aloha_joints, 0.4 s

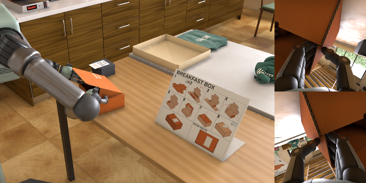R joints 48 47 -112 115 44 -33 -23, 512 -62 103, 80 47 -38, -38 88 30, 0, tips 0 -9 144, 23 8 147, 0 8 147, -23 8 147. L joints 45 63 -108 117 39 -20 -19, 507 167 104, 81 -46 -37, 36 88 -30, 0, tips 0 11 144, 23 -5 146, 0 -7 147, -23 -9 146. Torso joints 789. Base. Camera -99 -1433 1011, 44 74 -51, 86 -51 0
[0.786, 1.098, -1.888, 2.043, 0.683, -0.347, -0.332, 0.00, 0.000, 0.011, 0.144, 0.023, -0.005, 0.146, 0.000, -0.007, 0.147, -0.023, -0.009, 0.146, 0.844, 0.824, -1.953, 2.011, 0.764, -0.573, -0.401, 0.00, 0.000, -0.009, 0.144, 0.023, 0.008, 0.147, 0.000, 0.008, 0.147, -0.023, 0.008, 0.147, 0.789, 0.000, 0.000, 0.000]

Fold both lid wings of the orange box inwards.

[0.792, 1.103, -1.886, 2.050, 0.671, -0.349, -0.325, 0.03, 0.000, 0.014, 0.144, 0.023, -0.008, 0.146, 0.000, -0.010, 0.147, -0.023, -0.012, 0.146, 0.842, 0.819, -1.958, 2.004, 0.759, -0.564, -0.407, 0.04, 0.000, -0.012, 0.144, 0.023, 0.011, 0.147, 0.000, 0.011, 0.147, -0.023, 0.012, 0.147, 0.789, 0.000, 0.000, 0.000]
